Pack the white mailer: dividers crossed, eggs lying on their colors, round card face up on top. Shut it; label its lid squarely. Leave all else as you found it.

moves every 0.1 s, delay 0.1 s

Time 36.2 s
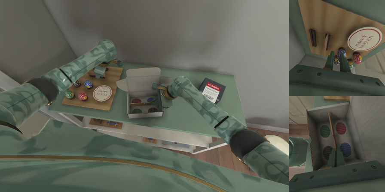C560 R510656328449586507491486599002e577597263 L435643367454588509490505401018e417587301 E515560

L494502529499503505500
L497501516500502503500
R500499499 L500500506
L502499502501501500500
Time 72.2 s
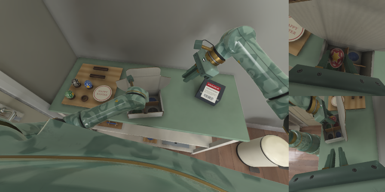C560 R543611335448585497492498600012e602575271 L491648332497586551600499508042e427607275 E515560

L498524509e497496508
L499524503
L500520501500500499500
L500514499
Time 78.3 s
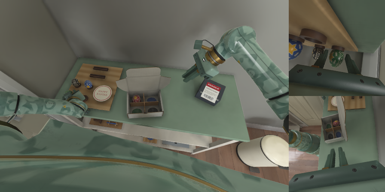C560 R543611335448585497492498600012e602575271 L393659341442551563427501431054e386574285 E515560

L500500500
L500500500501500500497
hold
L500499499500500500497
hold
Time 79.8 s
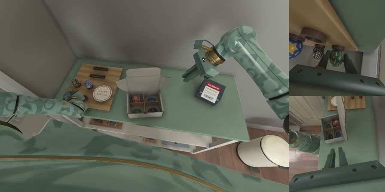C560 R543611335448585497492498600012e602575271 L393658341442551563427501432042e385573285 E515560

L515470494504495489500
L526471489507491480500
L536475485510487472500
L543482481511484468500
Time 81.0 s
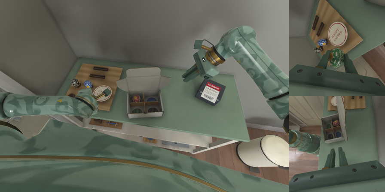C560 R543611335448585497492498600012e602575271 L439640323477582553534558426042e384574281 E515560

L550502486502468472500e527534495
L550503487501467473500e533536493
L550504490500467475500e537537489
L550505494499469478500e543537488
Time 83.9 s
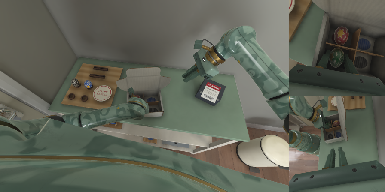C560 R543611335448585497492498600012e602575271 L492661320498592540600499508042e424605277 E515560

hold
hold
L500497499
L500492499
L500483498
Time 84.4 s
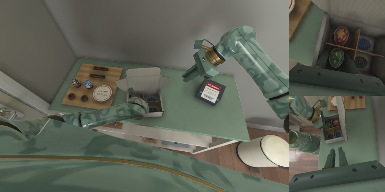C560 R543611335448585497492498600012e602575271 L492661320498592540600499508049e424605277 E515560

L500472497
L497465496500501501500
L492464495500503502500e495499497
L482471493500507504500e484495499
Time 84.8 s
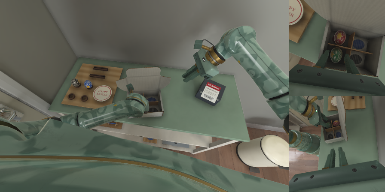C560 R543611335448585497492498600012e602575271 L491650319498592540600499507049e423606275 E515560

L468483493500512506500e469489501
L459492495500517509500e458482504
L455497499499523513500e455474509
L457499504499528517500e459469514
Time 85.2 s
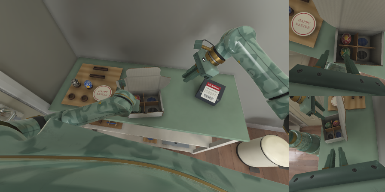C560 R543611335448585497492498600012e602575271 L479642316497591541599507490049e411601276 E515560

L460498511498532519500
L462498517497534522500
L463497520497535523500
L464497522497534524500
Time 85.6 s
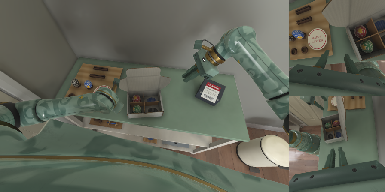C560 R543611335448585497492498600012e602575271 L462641320491590542579532447049e396588282 E515560

L465497524497533526500
L465498526497533527500
L465498527497532528500
L466498527497530530500
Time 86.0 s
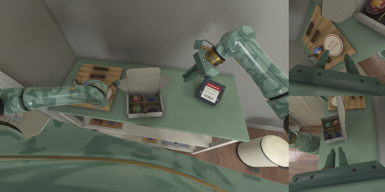C560 R543611335448585497492498600012e602575271 L447641331480587546527550418049e389577287 E515560

L467498528496528531500
L466500530494526532500
L466503532492524533500
L467505533492522534500
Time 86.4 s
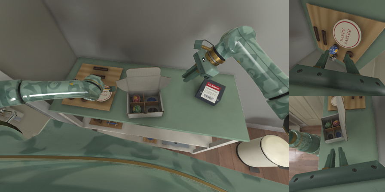C560 R543611335448585497492498600012e602575271 L432641343463577553469543416049e388573290 E515560

L469506532492520533500
L475506527493516527500
L483504518495511519500
L491502510497507511500e504498506
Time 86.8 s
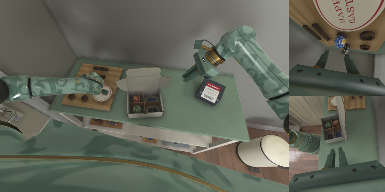C560 R543611335448585497492498600012e602575271 L419644357447562558432510427049e392573294 E515560

hold
L499500500
L500500499
hold
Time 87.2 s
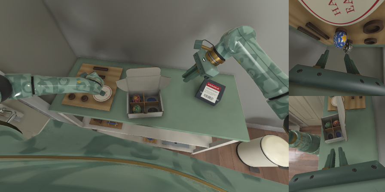C560 R543611335448585497492498600012e602575271 L416644359445558560427501432049e393573296 E515560

L501503499500500500505
L500507499
L500514500
L500520500
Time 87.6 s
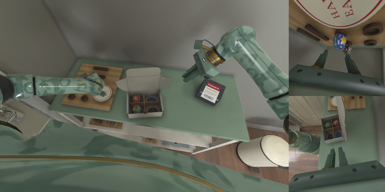C560 R543611335448585497492498600012e602575271 L416647359445558560427501432054e394573296 E515560

L500524499
L500523499
L500518500
L500512500
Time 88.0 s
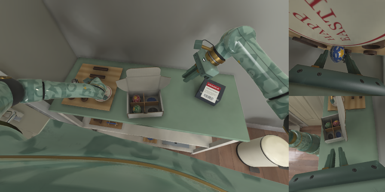C560 R543611335448585497492498600012e602575271 L416656359445558560427501432054e398578296 E515560

L500506499
hold
hold
L500500500
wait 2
L500499499500500500497
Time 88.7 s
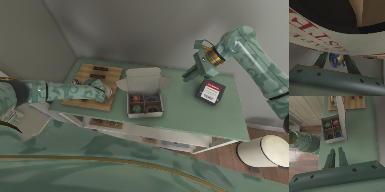C560 R543611335448585497492498600012e602575271 L416659359445558560427501432054e400580296 E515560

L500499499500500500496
hold
L500500500500500500497
hold
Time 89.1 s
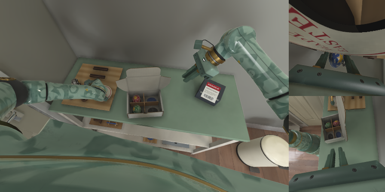C560 R543611335448585497492498600012e602575271 L416659359445558560427501432050e400580296 E515560

L500499500500500500497
L500499500
L500500500500500500497
hold
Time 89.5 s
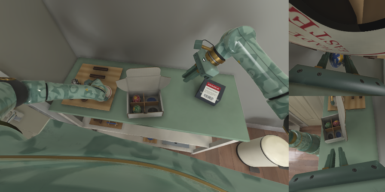C560 R543611335448585497492498600012e602575271 L416659359445558560427501432044e400580296 E515560

L500500499
L500496499
L500489499500500499500
L504479496501499497500
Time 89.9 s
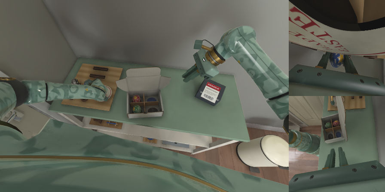C560 R543611335448585497492498600012e602575271 L416658359445558560427501432042e400579296 E515560

L510471491503496493500
L520471483505491486500
L530476474508487479500e491496494
L537482468510483475500
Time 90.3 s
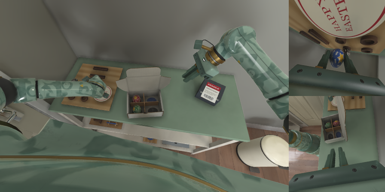C560 R543611335448585497492498600012e602575271 L421648355448562559432512427042e394576294 E515560

L541487465510480472500
L543492465510478471500
L544496465510476470500
L546499465509475470500
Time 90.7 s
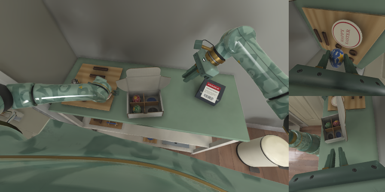C560 R543611335448585497492498600012e602575271 L438642341459573555466544417042e394579290 E515560

L547500467509473470500e519528486
L548501469508471470500
L549501472508470470500
L550501477507469470500
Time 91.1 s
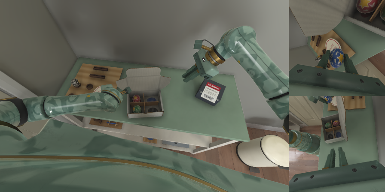C560 R543611335448585497492498600012e602575271 L458641327473581551523557421042e402591284 E515560

L550501484507468471500
L550501492507467472500e542526481
L551501498506467472500e543520485
L550501505505468473500e544515489
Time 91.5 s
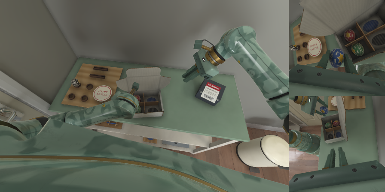C560 R543611335448585497492498600012e602575271 L479642320485586549577541452042e418605274 E515560

L549503510505471476500e544510495
L548504516504476481500
L545506521503482485500
L537505521502487488500
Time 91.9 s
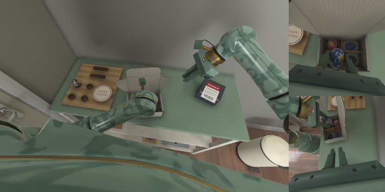C560 R543611335448585497492498600012e602575271 L500643324493586550599512493042e438610271 E515560

L525504515501492492500
L514502509501496496500
L505500504501499498500
hold
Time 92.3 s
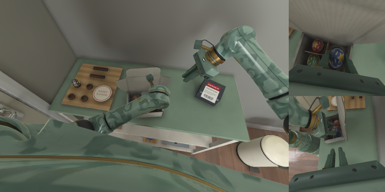C560 R543611335448585497492498600012e602575271 L512645331496586550600500508042e449609274 E515560

hold
L500500500
L500501502
L500503506
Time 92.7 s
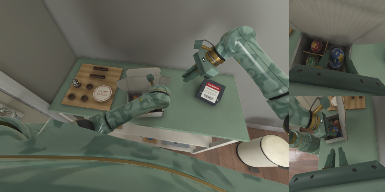C560 R543611335448585497492498600012e602575271 L512645331497586551600499508042e448609275 E515560

L499507510
L498513515501500500500e496495514
L498519515e496494515
L498525511
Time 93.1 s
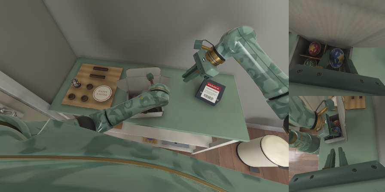C560 R543611335448585497492498600012e602575271 L512648336497586551600499508042e448607278 E515560

L499525505
L500522502
L500517500
L500510499
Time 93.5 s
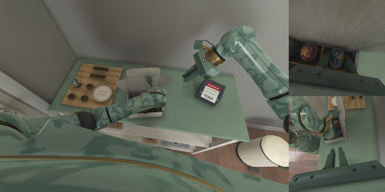C560 R543611335448585497492498600012e602575271 L512659339496586551600499508042e448606281 E515560

L500505499
hold
hold
hold
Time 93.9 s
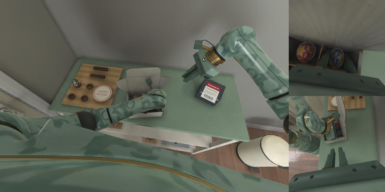C560 R543611335448585497492498600012e602575271 L512662339497586552600499508042e448606281 E515560

L500501499499500500506
hold
L500501499500500500500
hold
L499496500
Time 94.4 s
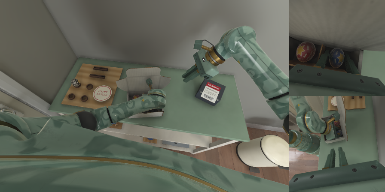C560 R543611335448585497492498600012e602575271 L512662339497586551600499508048e448606281 E515560

L499491499
L500483497
L501473494e498502497
L499466489500501500500e497503494
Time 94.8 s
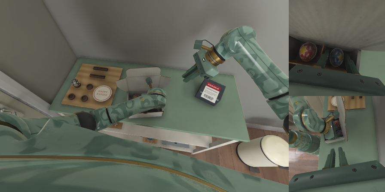C560 R543611335448585497492498600012e602575271 L512658338497586551600499508048e447606280 E515560

L495465482500502502500e496505488
L487471477500505504500
L475481475501508507500
L463491476501513511500
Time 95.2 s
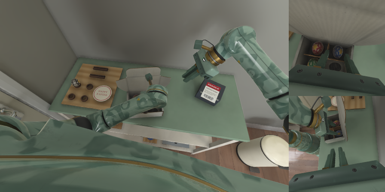C560 R543611335448585497492498600012e602575271 L509644331497586551600501504048e444608276 E515560

L455497478501517515500e457499492
L450499483501521519500e451493499
L447500490500524523500e450487505
L445499496499526526500e451481510
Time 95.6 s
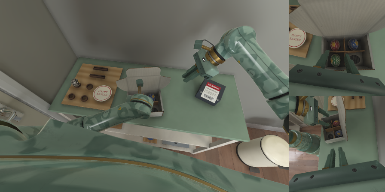C560 R543611335448585497492498600012e602575271 L492642322493584554596521480048e427608272 E515560

L444499500498527528500e453476514
L445499505498527529500e456471517
L446498511497526529500e460468518
L446498516496524529500e464465518
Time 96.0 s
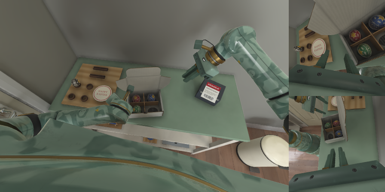C560 R543611335448585497492498600012e602575271 L469641322483579558566553447048e406598277 E515560

L448498521495522529500
L449498523494521529500
L450498524494520528500
L451497525493519528500
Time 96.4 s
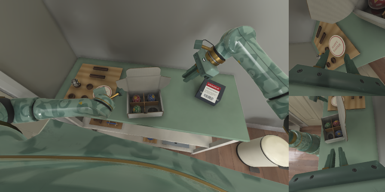C560 R543611335448585497492498600012e602575271 L446641330471573561517567428048e393583284 E515560

L452497527492518528500
L453499528491517528500
L454501529490516528500e493480508
L456502529489514527500
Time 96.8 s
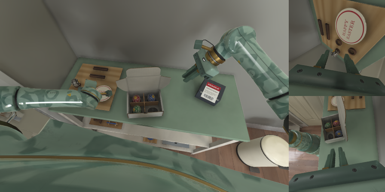C560 R543611335448585497492498600012e602575271 L426641342460566563469556423048e386572287 E515560

L456503530489513527500
L458505529489512526500
L461505529489511524500
L469504524491509519500
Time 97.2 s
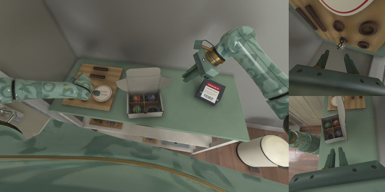C560 R543611335448585497492498600012e602575271 L406643355447557563437524426048e385568290 E515560

L479503516494506514500
L488501508497504508500
hold
L500499500
